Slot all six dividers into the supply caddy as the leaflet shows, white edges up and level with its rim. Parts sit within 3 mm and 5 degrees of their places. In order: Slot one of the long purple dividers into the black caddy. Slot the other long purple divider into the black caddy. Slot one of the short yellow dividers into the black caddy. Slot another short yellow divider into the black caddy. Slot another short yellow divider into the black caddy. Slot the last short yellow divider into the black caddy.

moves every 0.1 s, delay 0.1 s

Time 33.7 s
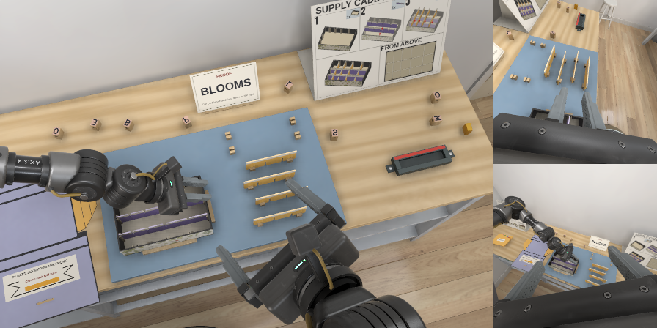C568 R503643290453555569572480566110e593620227 L482767341574565518524499403026e375690327

L560525514501499497500e560525503
L560525514502499497500
L560526514502499497500
L558526515
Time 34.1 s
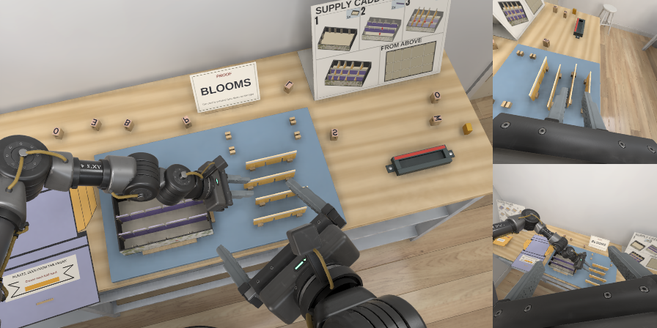C568 R503643290453555569572480566110e593619227 L507778346577561519524500403026e400701326

L550531513501500498500
L539533510501500498500
L521532506
L508525503
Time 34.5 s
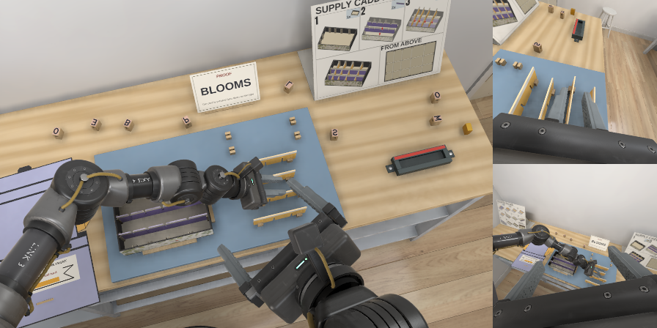C568 R503643290453555569572480566110e593619227 L524791350578559519524500403026e421714318

L500514501
hold
hold
hold
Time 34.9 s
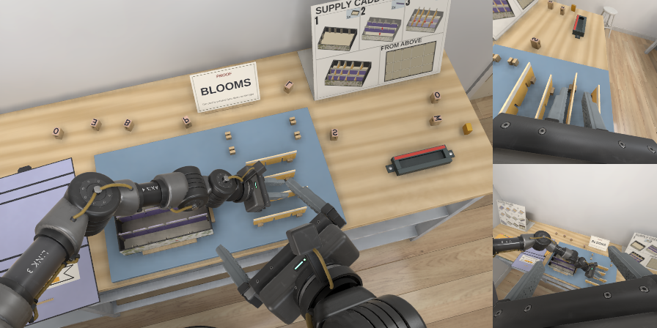C568 R503643290453555569572480566110e593619227 L524794350578559520524500403026e422716316

L499511500
L498521500
L498525499
L500519500
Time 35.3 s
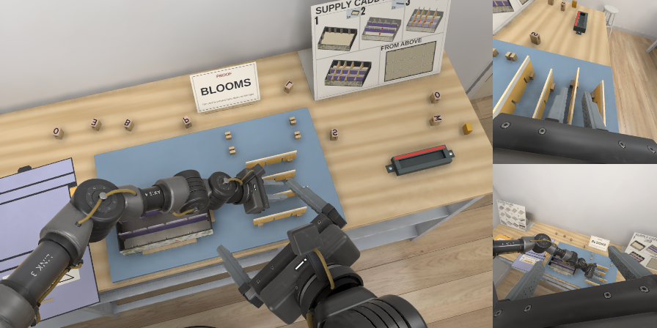C568 R503643290453555569572480566110e593619227 L524801350578559520524500403026e425721312

L500512500
hold
hold
L499500499500500500474
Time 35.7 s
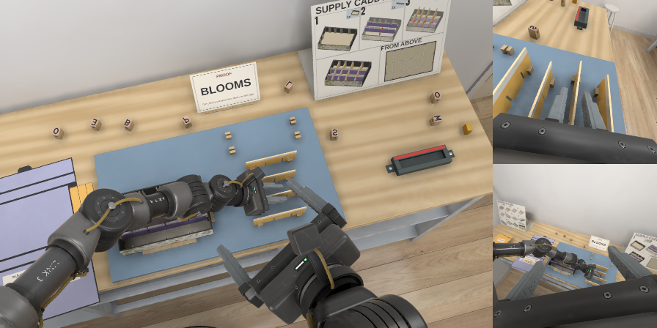C568 R503643290453555569572480566110e593619227 L524804350578559520524500403026e427724310

hold
hold
hold
hold
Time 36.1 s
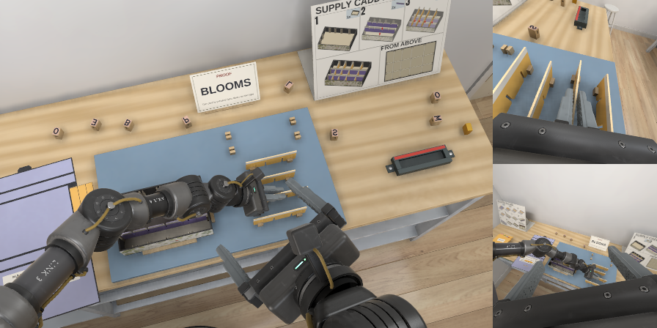C568 R503643290453555569572480566110e593619227 L523804350578559520524500403003e427724310

hold
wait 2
L500488501
L500475501
L500459501
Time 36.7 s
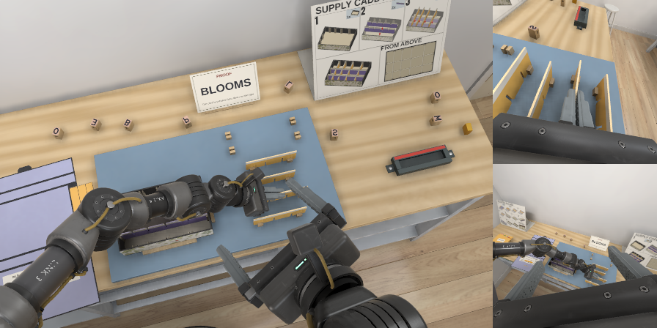C568 R503643290453555569572480566110e593620227 L524801350578559520524500403002e424720313

L498451500500499500500
L492452500500496500500
L483462500499491500500e472473518
L470478501499484499500e466486512
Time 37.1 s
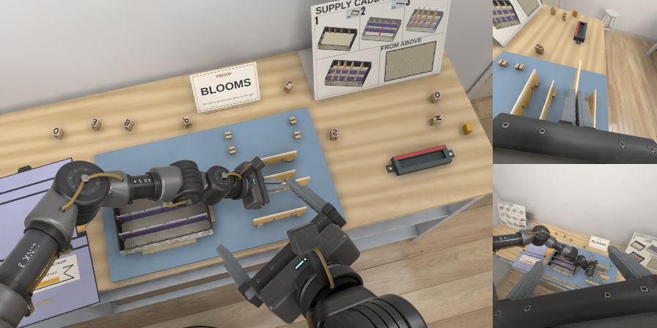C568 R503643290453555569572480566110e593620227 L521783351577559524529501404002e414707323

L458491502500477499500
L446499501500473500500
L438500499500470500500
L434501496500469500500
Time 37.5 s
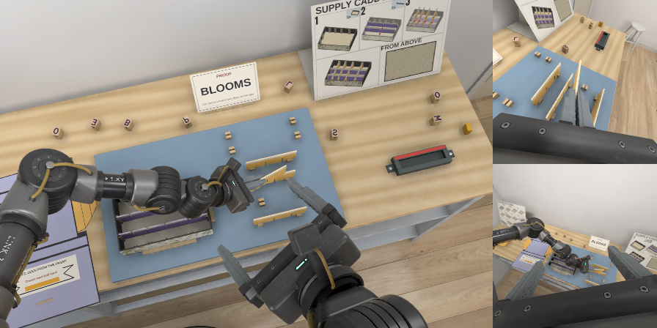C568 R503643290453555569572480566110e593620227 L502779351565559547559500419002e396709324

L434501494500469500500
L434501492500470500500
L433502490500471500500
L433502487500472501500
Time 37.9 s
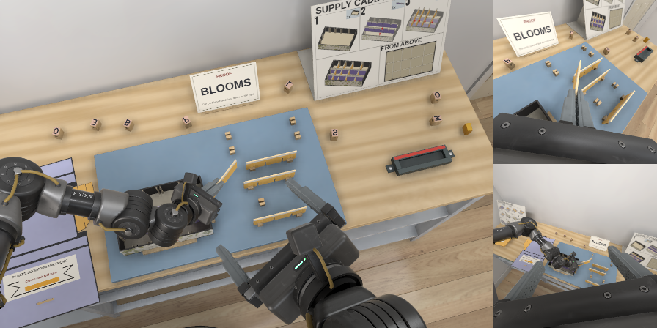C568 R503643290453555569572480566110e593620227 L475779348540559570587499451002e382713321

L433502485501472501500
L435501482501473501500
L435501480500473500500
L437502478500474500500
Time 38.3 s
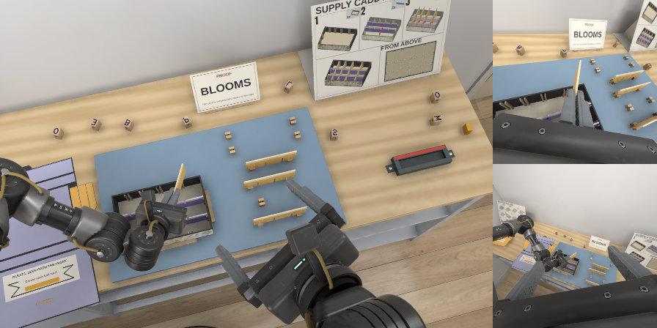C568 R503643290453555569572480566110e593620227 L447779342510559580599499487002e377710321

L440503477500476501500
L451507480500480501500e483512489
L462514484500484501500
L478520491500491500500
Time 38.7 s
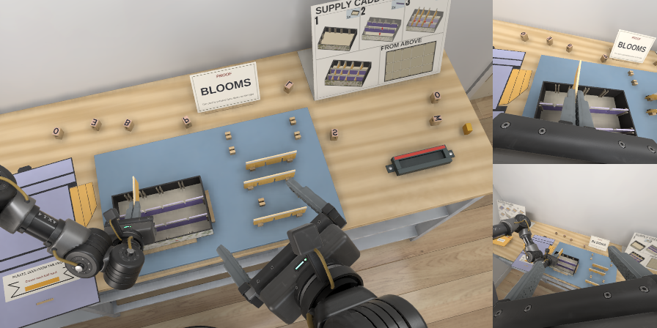C568 R503643290453555569572480566110e593619227 L425780333485559579598499519002e370713318

L491523496500496500500
L499515499
L500506499
hold
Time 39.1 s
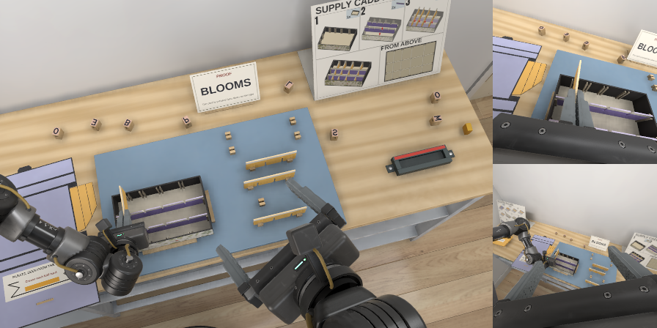C568 R503643290453555569572480566110e593619227 L421787332480559578597500525002e371716316

hold
hold
hold
L501501500
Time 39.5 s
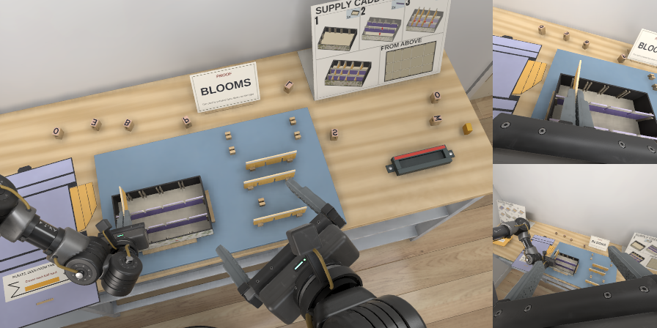C568 R503643290453555569572480566110e593619227 L420788332480559578597500525002e371716316

L501503500
L500505499500501501500e499504498
L499506500e497506496
L499506500
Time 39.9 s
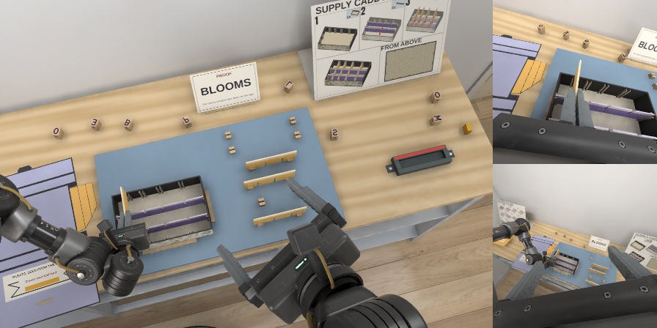C568 R503643290453555569572480566110e593619227 L421789331481559578597501524002e370718316

L500506500
L501506499
L501506500
L500505500
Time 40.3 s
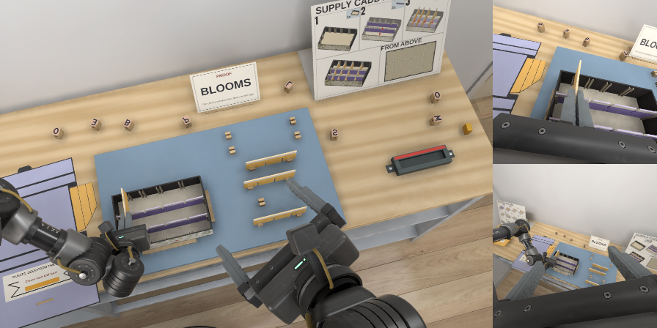C568 R503643290453555569572480566110e593619227 L421792331481559578597500524002e371719315

L500503500
hold
L500500500
hold
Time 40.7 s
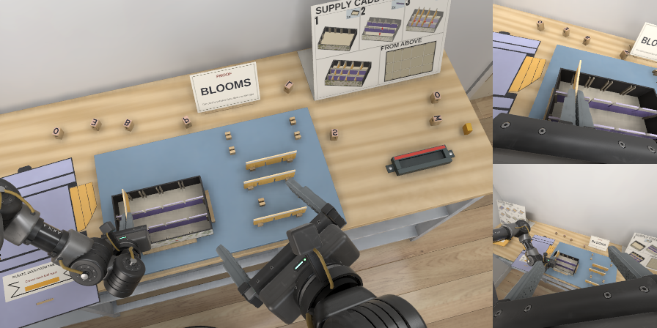C568 R503643290453555569572480566110e593619227 L421793332481559578597500524002e371719315

L500501500
L500508500
L500516500500500499500
L500520500
L500519499
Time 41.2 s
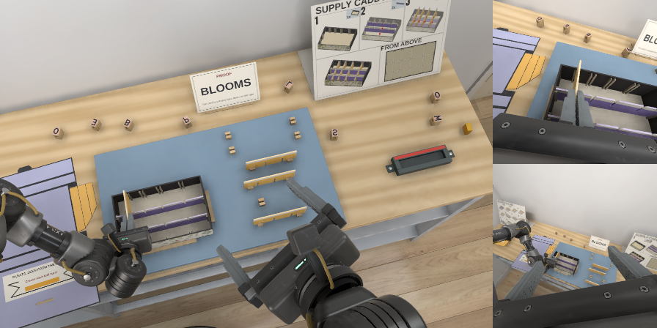C568 R503643290453555569572480566110e593619227 L421798332481559579597499524002e373721314

L499515499
L500509499
L500505500
L500503500499500500512
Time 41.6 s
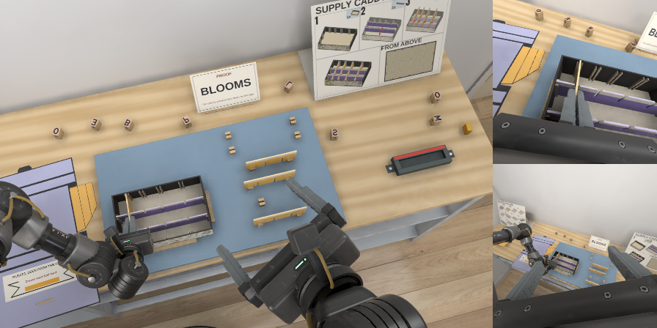C568 R503643290453555569572480566110e593619227 L421803332481559578597500524002e375723313

L500501500
hold
hold
hold
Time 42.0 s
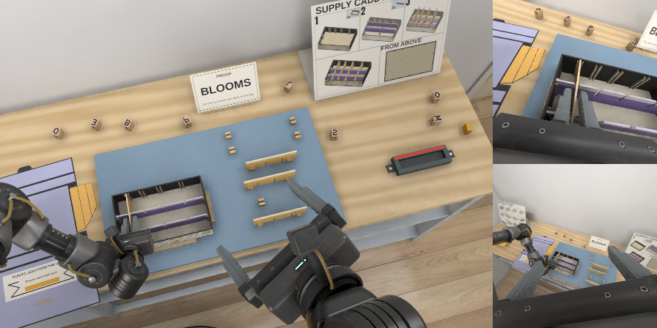C568 R503643290453555569572480566110e593619227 L421803332481560578597500524014e374724313

hold
hold
hold
L500487500
L501473500
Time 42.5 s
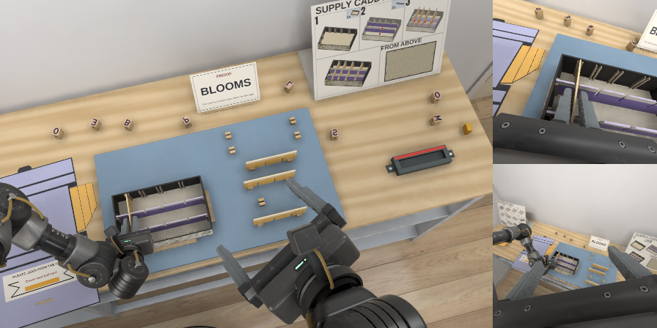C568 R503643290453555569572480566110e593619227 L421803331481560578597500524014e373723313

L508463505501501500500
L517464511501503500512e497487507
L533475520500506500500
L548488528500510500500
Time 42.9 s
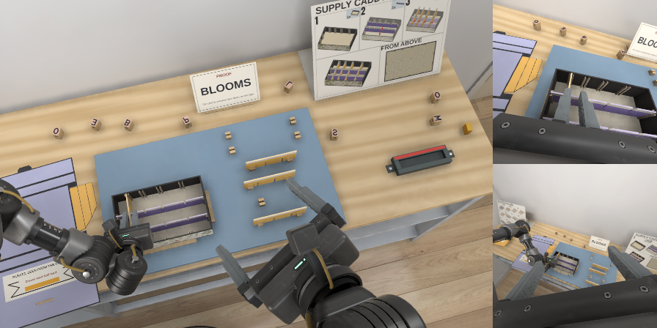C568 R502643290453555569572480566110e593619227 L426789334484559579598500521015e372719315

L559496532501514500500
L563498532501517500500
L566498530501520500500
L567498527500523499500
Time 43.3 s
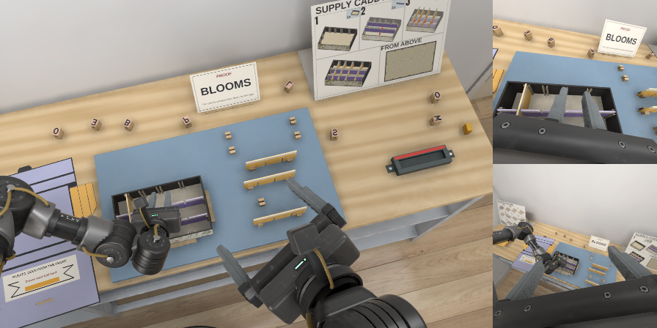C568 R503643290453555569572480566110e593619227 L450787347499559581600500501026e382722316

L569497525500527499500e525494507
L570498522500531500500e525489509
L567497519501533500500e523484510
L562498515500535499500e523481511
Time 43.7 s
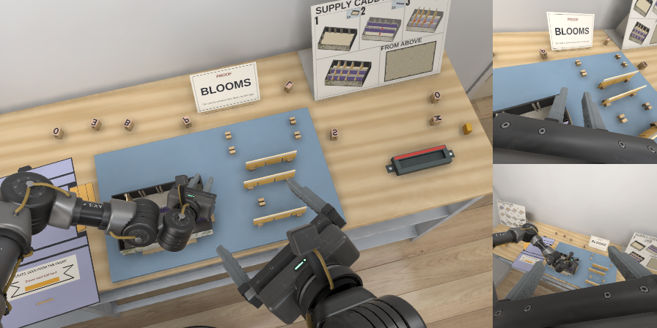C568 R503643290453555569572480566110e593619227 L478786357530559575593500462026e393718319

L556498510500535499500
L552498507500536499500
L546498504500536500500
L540500503499534500500
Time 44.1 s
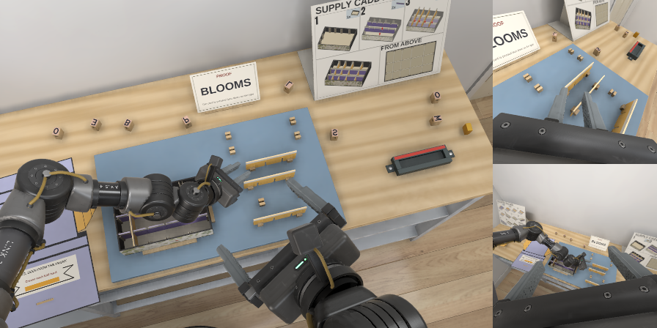C568 R503643290453555569572480566110e593619227 L502785362563558552563500423026e403711322

L534506501499531500500
L527513501500526500500
L516520500500516500500
L507523499500507500500
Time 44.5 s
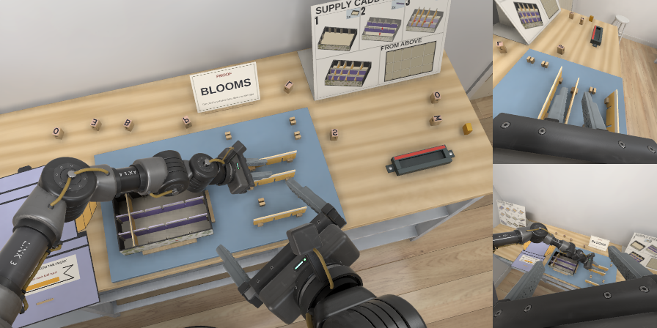C568 R503643290453555569572480566110e593619227 L515789362578558523528500404026e417713319

L501516499
L499506500
hold
hold
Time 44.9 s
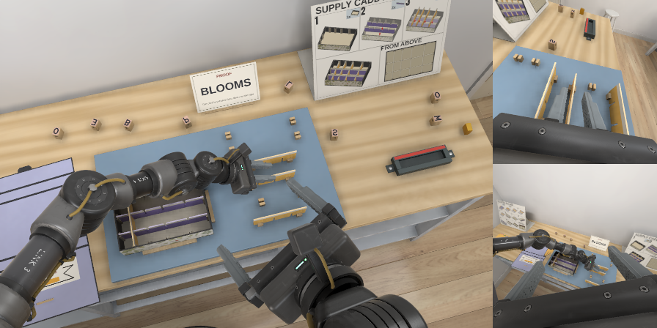C568 R503643290453555569572480566110e593619227 L516794362579558520524500403026e420716317

L500511500
L500522500
L500526499
L500520500
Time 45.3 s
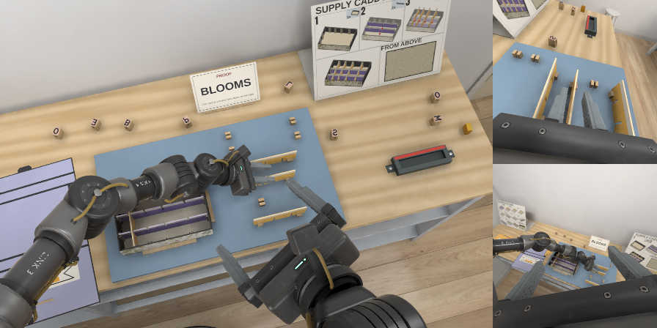C568 R503643290453555569572480566110e593619227 L516800362579558520525500403026e424722312

L500512499
hold
hold
L499500501500500500474
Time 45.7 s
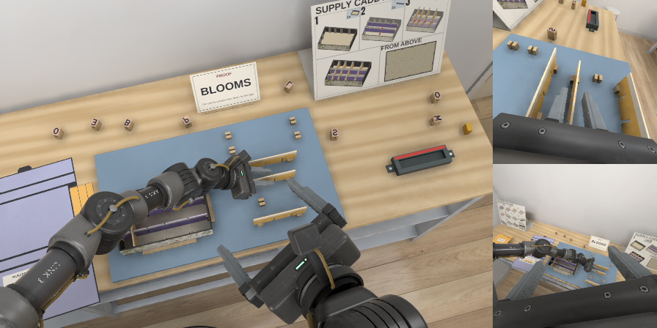C568 R503643290453555569572480566110e593619227 L516804362579558520525500403026e427725309

hold
hold
hold
hold
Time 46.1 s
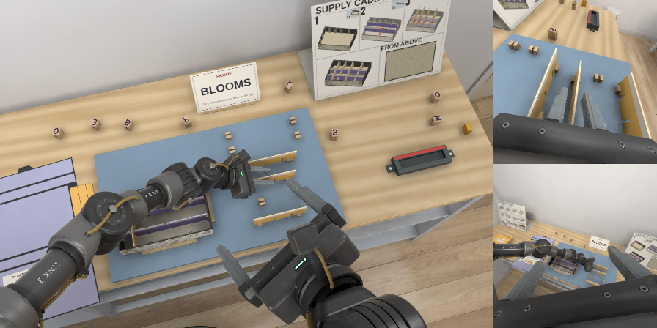C568 R503643290453555569572480566110e593619227 L515804362579558520525500403026e427725309

hold
hold
hold
hold
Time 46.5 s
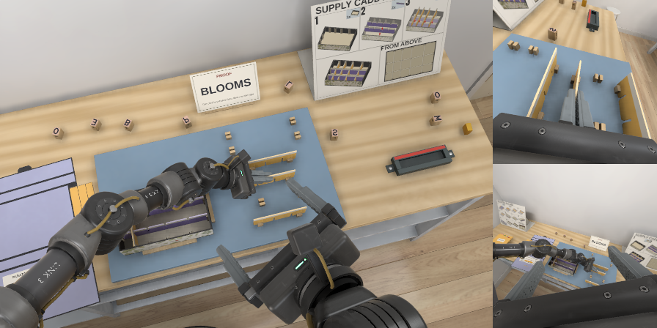C568 R503643290453555569572480566110e593619227 L515804362579558520525500403002e427725309

hold
L500488500
L500475500
L499459500
L498451500500499500500
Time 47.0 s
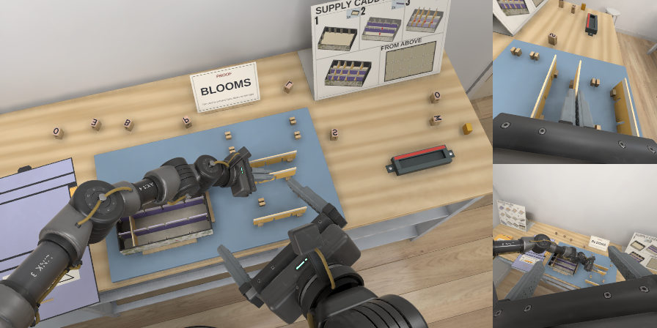C568 R503643290453555569572480566110e593619227 L516795362579558520525500403002e420717316

L495453500500495500500
L491462500500489500500
L484478500500481500500
L476491500500474500500e477498504
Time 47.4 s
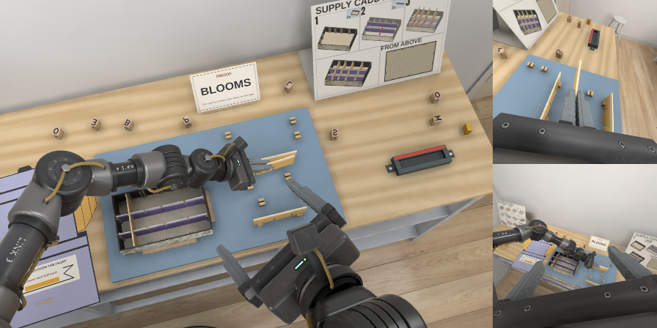C568 R503643290453555569572480566110e593619227 L512780362574558533540500408002e408706324

L470499498500470499500e480505500
L466500497500469499500e482511497
L463501494500469500500
L460501491500468501500
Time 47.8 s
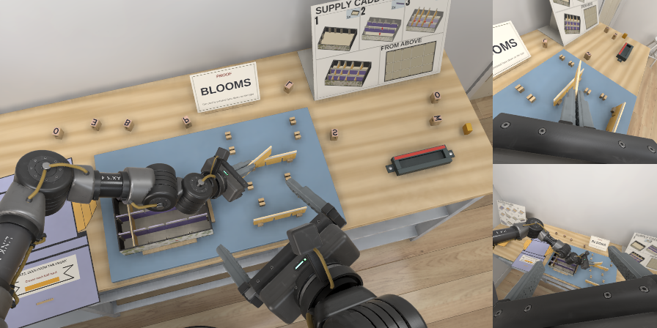C568 R503643290453555569572480566110e593619227 L498779361554558561575500434002e400710323

L457501487500468501500
L456501484500468500500
L454501481500468500500
L453501477501468501500
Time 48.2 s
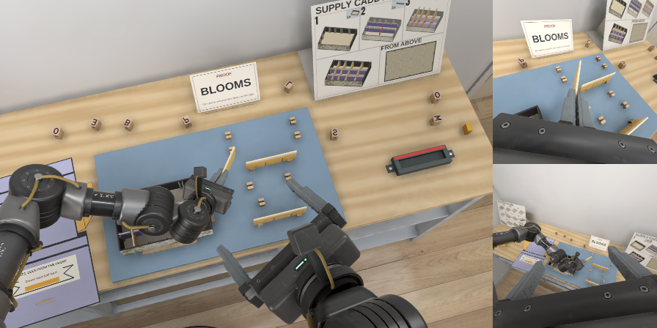C568 R503643290453555569572480566110e593619227 L479779355522558578596499473002e395720318

L453501473501468501500
L456503471500470500500
L463508475500475500500
L472515480500481501500
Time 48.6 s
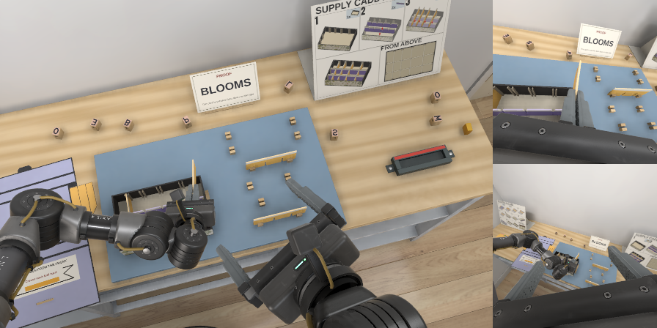C568 R503643290453555569572480566110e593619227 L461780344489558581599499514002e392731311

L484521488500489501500
L494523494500495501500
L498515498
L500506499
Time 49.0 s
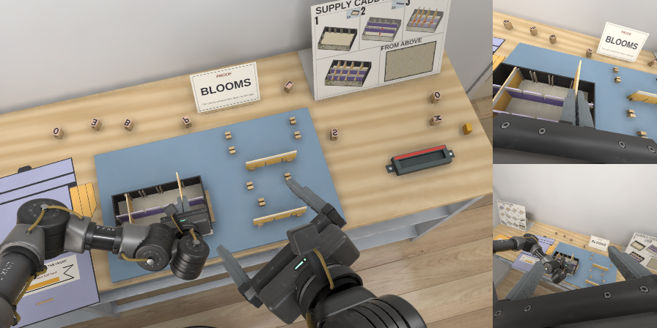C568 R503643290453555569572480566110e593619227 L457787341480557579597501524002e394734308

hold
hold
L500500500
L500502500500500499500
L500504500
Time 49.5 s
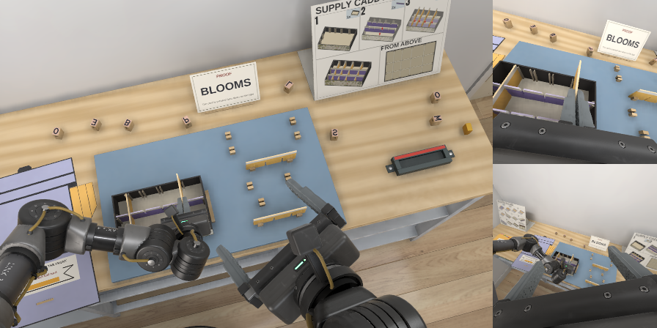C568 R503643290453555569572480566110e593619227 L457788341480558579597500524002e394735308

L500505500
L500506500
L500506500
L500505500
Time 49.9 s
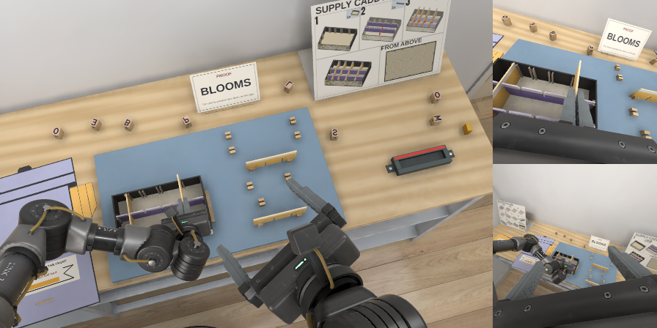C568 R503643290453555569572480566110e593619227 L457790341481558579597500524002e394735308

L501505500
L500505500
L500505500
L500505500
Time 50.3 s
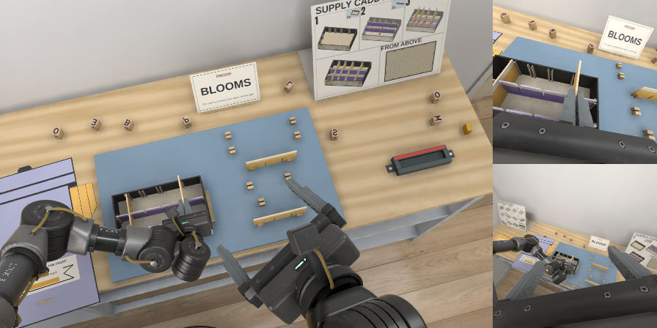C568 R503643290453555569572480566110e593619227 L457792341481558579597500524002e395735308

hold
hold
hold
L499508500
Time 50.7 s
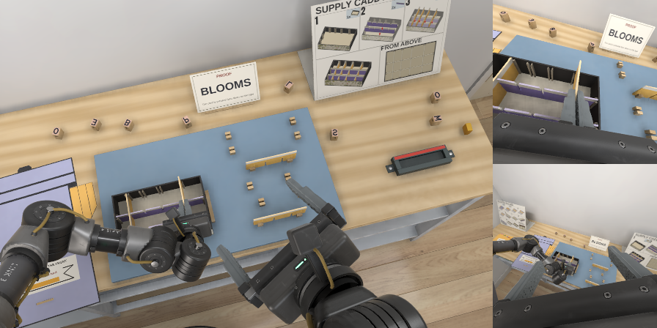C568 R503643290453555569572480566110e593619227 L457793341481558579597500524002e395735307

L499515500
L500519499
L500518500
L500515499
